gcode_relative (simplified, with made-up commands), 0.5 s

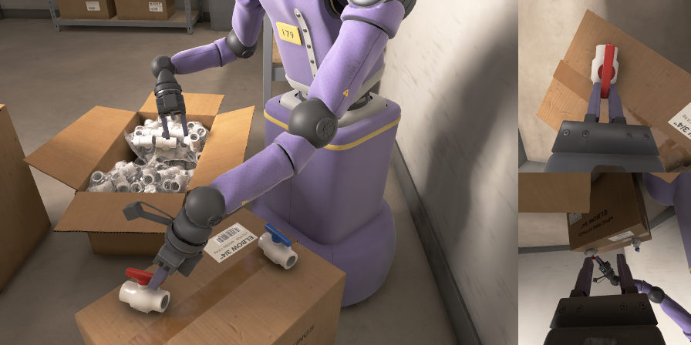R 298 -253 433, 26 65 -72, -90 42 5, 35. L 545 89 368, 45 -28 -85, -82 -52 -26, 11. Camera 720 566 913, -54 -63 -56, -76 65 0

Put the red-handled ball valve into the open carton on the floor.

T1 G91 G1 X4.6 Y2.0 Z0.5 A-1.7 B-0.4 C1.8 S35.0
T2 G91 G1 X-2.0 Y-0.5 Z14.2 A-0.1 B-0.1 C0.3 S0.0
